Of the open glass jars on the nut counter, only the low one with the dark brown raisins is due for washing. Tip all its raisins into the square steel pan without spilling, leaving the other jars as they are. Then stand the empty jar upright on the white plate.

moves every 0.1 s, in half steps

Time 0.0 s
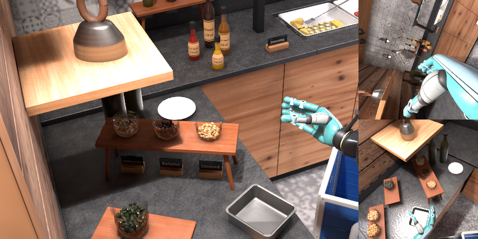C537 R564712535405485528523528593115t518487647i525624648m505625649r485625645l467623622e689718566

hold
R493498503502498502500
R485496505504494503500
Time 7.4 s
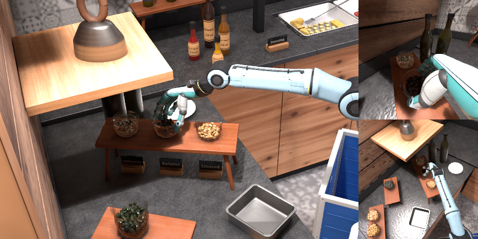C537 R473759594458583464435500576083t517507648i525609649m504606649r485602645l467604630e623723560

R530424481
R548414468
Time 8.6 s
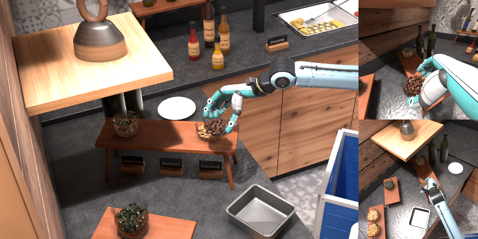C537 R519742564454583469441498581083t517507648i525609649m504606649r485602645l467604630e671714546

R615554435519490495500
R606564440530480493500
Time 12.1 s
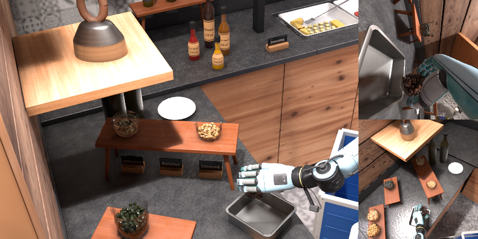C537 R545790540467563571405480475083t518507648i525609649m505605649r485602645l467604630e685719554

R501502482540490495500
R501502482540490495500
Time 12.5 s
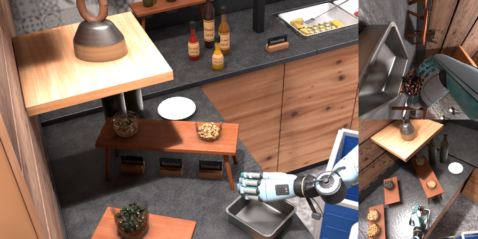C537 R545790538465547581407490466083t518507648i525609649m505605649r485602645l467604630e680719553

R501502482540494493500
R501502482540494493500
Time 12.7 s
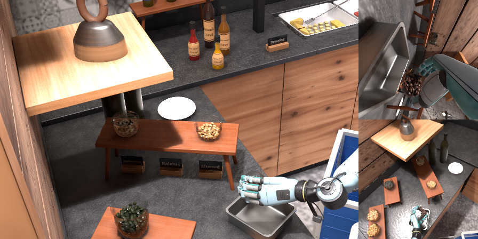C537 R545790537464538585407496463083t518507648i525609649m505605649r485602645l467604630e678718551

R503502482540494493500
R503502484540494493500
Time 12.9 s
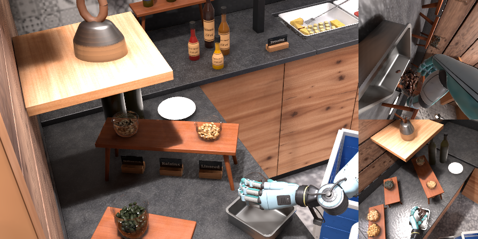C537 R545789535463529588408502461083t518507648i525609649m505605649r485602645l467604630e675718550

R503504484540496493500
R502504486540496493500
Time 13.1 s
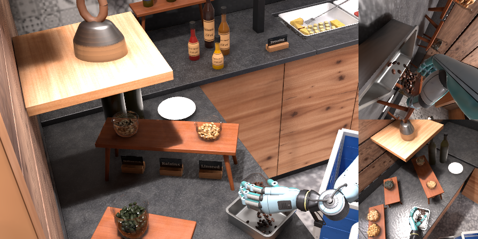C537 R545789534462520590409508460083t518507648i525609649m505605649r485602645l467604630e673718549

R503506484540496493500
R504506487540498491500
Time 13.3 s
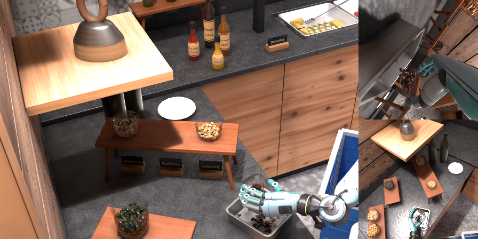C537 R546789533462511592409515460083t518507648i525609649m505605649r485602645l467604630e670718547

R504506489538498493500
R504506489536500492500
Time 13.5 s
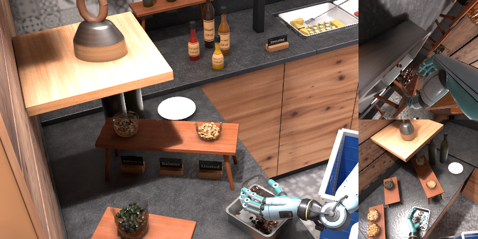C537 R546789532461502592410521462083t518507648i525609649m505605649r485602645l467604630e668718545

R501506492530500493500
R501504492525500494500
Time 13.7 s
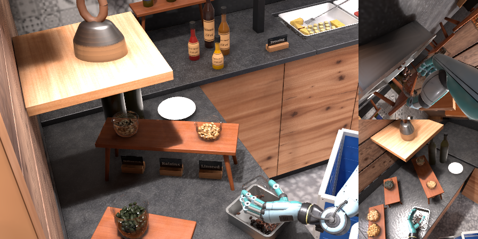C537 R546790531461494592411527464083t518507648i525609649m505605649r485602645l467604630e665719543

R501502496517500497500
R501502496513500498500
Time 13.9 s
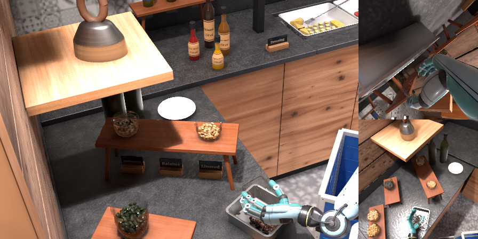C537 R546790531461489591411530465083t518507648i525609649m505605649r485602645l467604630e664719542

hold
hold
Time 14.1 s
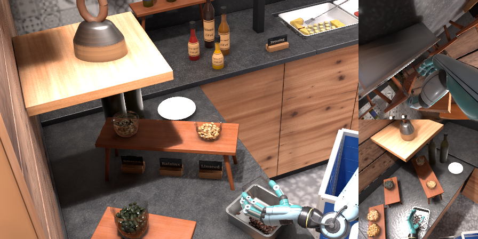C537 R546790530461487591411531466083t518507648i525609649m505605649r485602645l467604630e663719542

hold
hold
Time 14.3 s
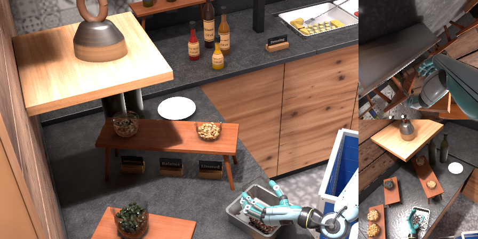C537 R546790530461487591411531466083t518507648i525609649m505605649r485602645l467604630e663719542

hold
hold
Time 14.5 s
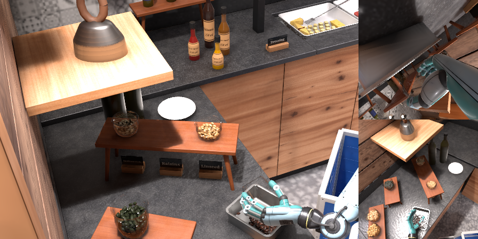C537 R546790530461487591411531466083t518507648i525609649m505605649r485602645l467604630e663719542

hold
R502488502
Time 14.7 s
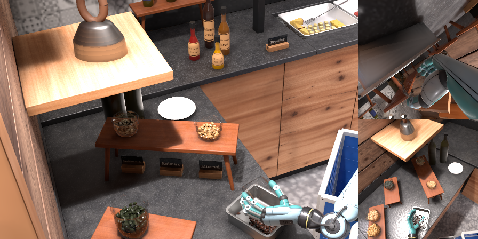C537 R546790530461487591411531466083t518507648i525609649m505605649r485602645l467604630e663719542

R501474504496500499500
R505448517487502502500
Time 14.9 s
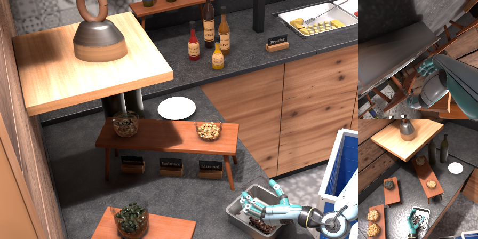C537 R546788531461487591411531466083t518507648i525609649m505605649r485602645l467604630e664719542

R507424532475504506500
R508404558455508510500
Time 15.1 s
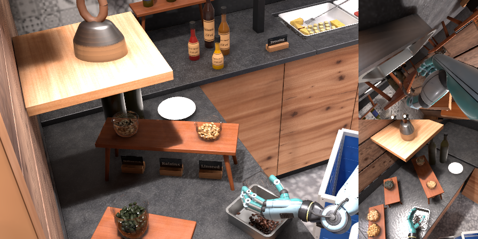C537 R547783533462492592411528466083t518507648i525609649m505605649r485602645l467604630e668718546

R508392579437510513500
R507392597424514517500
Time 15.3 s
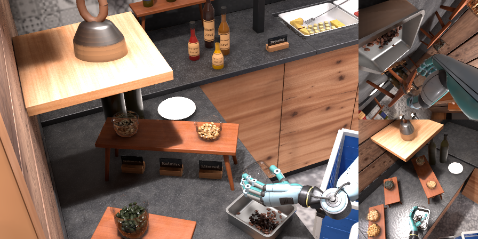C537 R547778537464500593409523465083t518507648i525609649m505605649r485602645l467604630e676718551

R505400607419518520500
R500412612417522522500
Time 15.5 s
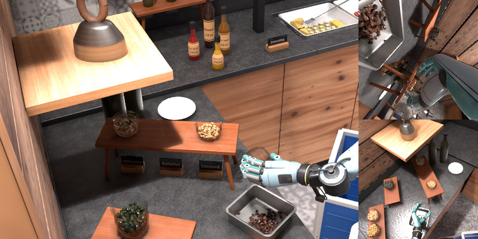C537 R548769547468524592406507466083t518507648i525609649m505605649r485602645l467604630e686718555

R496422613417526522500
R489430616419530522500
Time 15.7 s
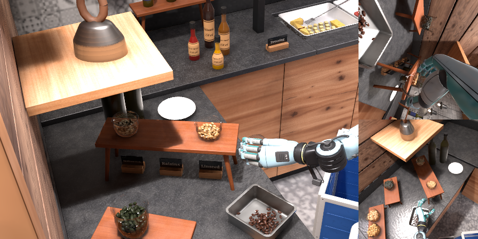C537 R548764554472539588405498470083t518507648i525609649m505605649r485602645l467604630e693719555

R485440617421532522500
R481446620421536522500
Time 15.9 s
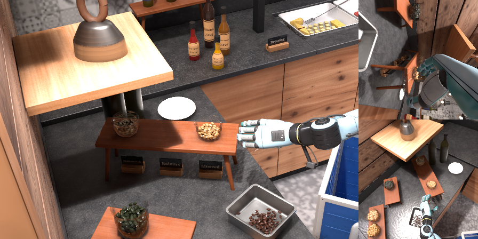C537 R548760563476557579403486481083t518507648i525609649m505605649r485602645l467604630e696719552

R478454624423538523500
R471462627425542523500
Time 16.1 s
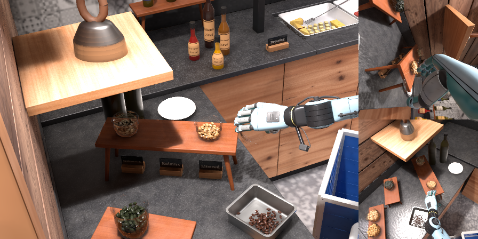C537 R546756574480575563403476498083t518507648i525609649m505605649r485602645l467604630e696718547

R469468631427544523500
R462476633429548524500
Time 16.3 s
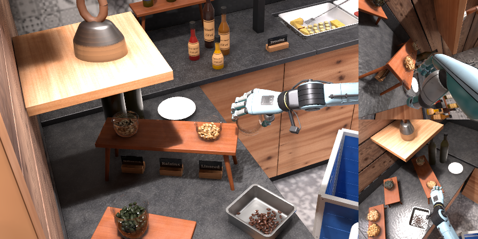C537 R544754584482586548405471516083t518507648i525609649m505605649r485602645l467604630e692717543

R459482637431550524500
R454492642433552525500
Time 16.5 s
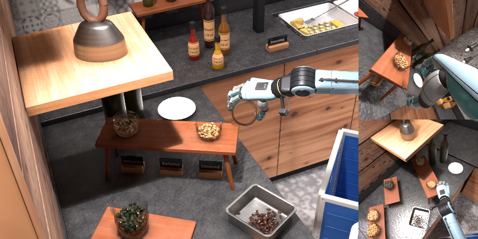C537 R541752594482593532411470534083t518507648i525609649m505605649r485602645l467604630e685716542

R449500647435554525500
R442508652437556525500
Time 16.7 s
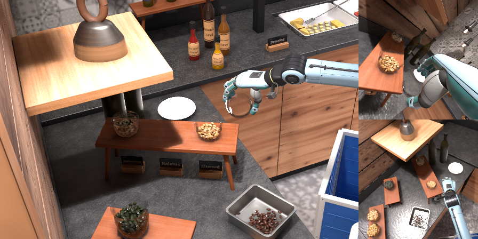C537 R537752605479596517419473552083t518507648i525609649m505605649r485602645l467604630e677715543

R436516655439558526500
R429526656442556526500
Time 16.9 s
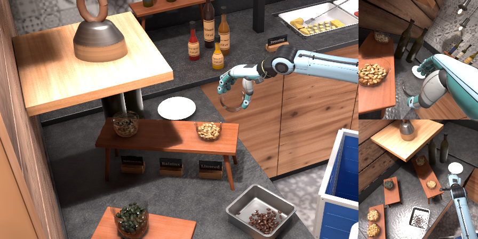C537 R532753616473596503431478569083t518507648i525609649m505605649r485602645l467604630e667714547

R426534655448554527500
R420542652457550527500
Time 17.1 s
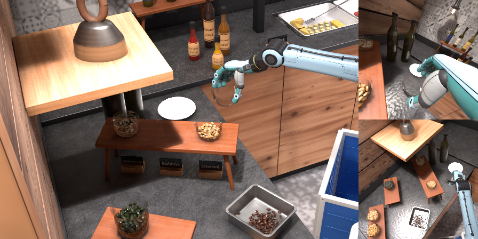C537 R526755628466594493444486581083t517507648i525609649m505605649r485602645l467604630e658715553

R416550650463546526500
R414558643469538523500
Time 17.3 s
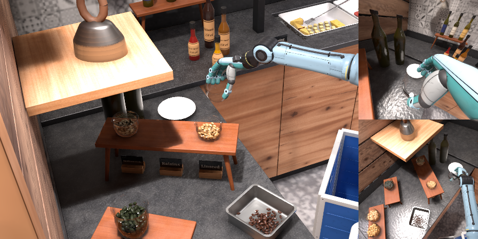C537 R519758640458590487456492589083t517507648i525609649m505605649r485602645l467604630e649717560

R410564638476532518500
R407570632483522513500
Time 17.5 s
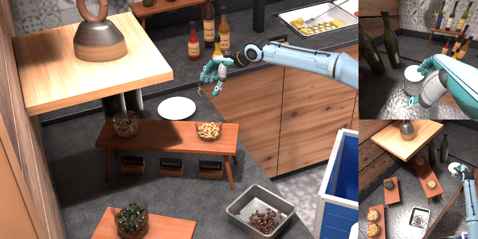C537 R512762652451586485465497593083t517507648i525609649m505605649r485602645l467604630e640720568

R404574629490516508500
R403582623495510505500t503531497i498481500m501488498
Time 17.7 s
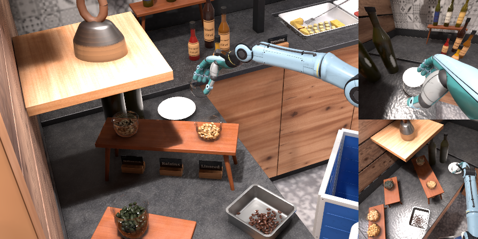C537 R504768662448584484469500595083t517507648i525609649m505605649r485602645l467604630e631724576

R402590617
R405598609
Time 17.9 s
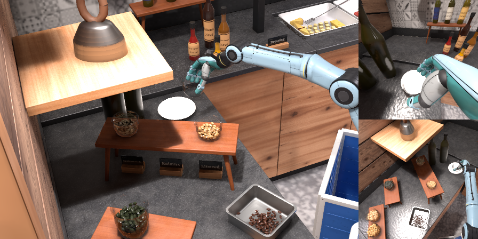C537 R497774672447583484471500596083t518507648i525609649m505605649r485602645l467604630e623730584

R409604600
R420606583
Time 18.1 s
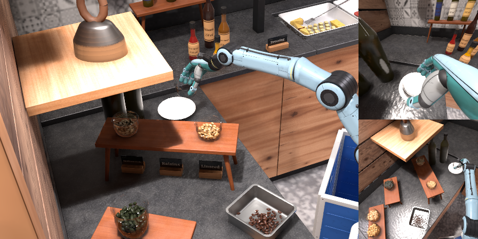C537 R489782681447583484471500596083t518507648i524609649m505605649r485602645l467604630e615737592

R433606567
R453596546
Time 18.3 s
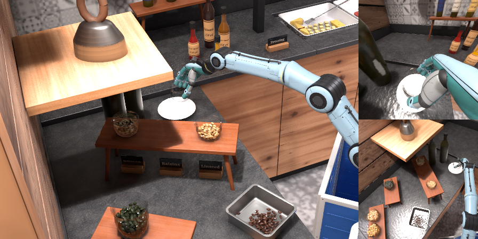C537 R483790687447583484472500596083t518507648i524609649m505605649r485602645l467604630e608743597

R468584531
R481564515
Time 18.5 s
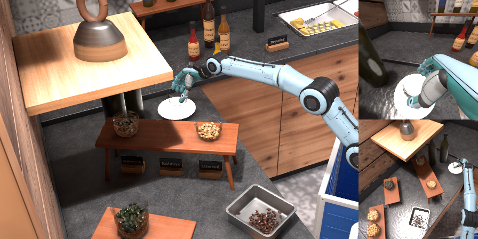C537 R480797691447583484472500596083t518507648i524609649m505605649r485602645l467604630e605747600

R491546506
hold
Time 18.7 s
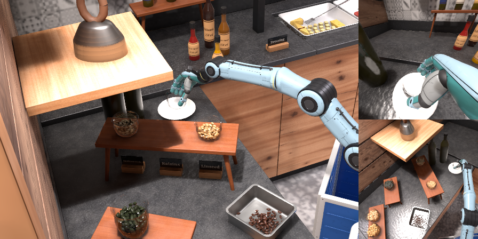C537 R479802691447583484472500596083t518507648i524609649m505605649r485602645l467604630e604749601

hold
hold
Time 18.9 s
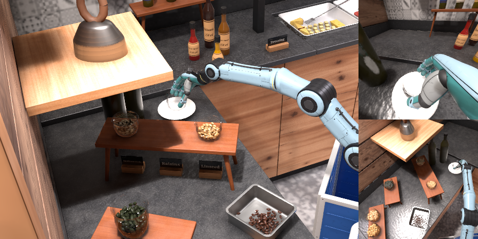C537 R479803692447583484472500596083t518507648i524609649m505605649r485602645l467604630e604749601

hold
R500500500
R500504500
